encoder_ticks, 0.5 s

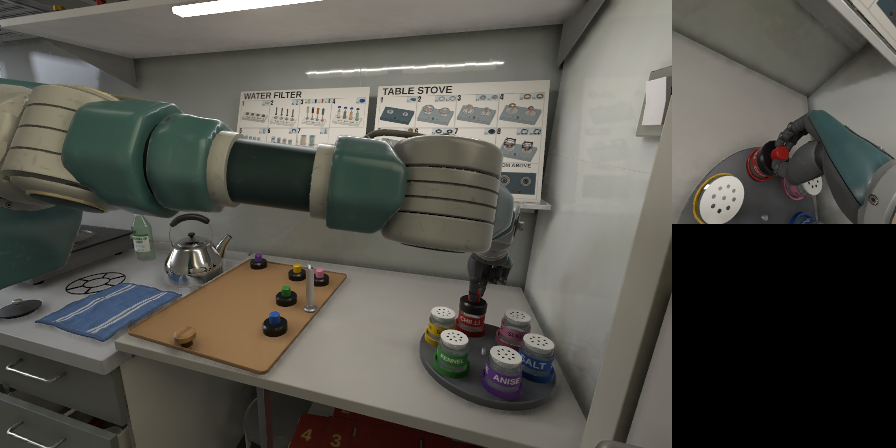R joints 61 80 -77 66 95 -36 1, 540 -594 968, 3 7 -100, 96 -27 1, 16, tips 15 29 124, 23 60 126, 6 61 125, -10 43 56, -22 42 51. Torso joints 785. Base. Camera -174 -502 1303, 92 29 -27, 31 -95 0
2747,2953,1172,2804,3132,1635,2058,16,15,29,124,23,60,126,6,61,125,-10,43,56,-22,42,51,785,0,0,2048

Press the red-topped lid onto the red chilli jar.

2720,2932,1170,2773,3157,1662,2032,1,18,50,117,21,49,122,6,52,121,-10,43,56,-21,42,51,785,0,0,2048
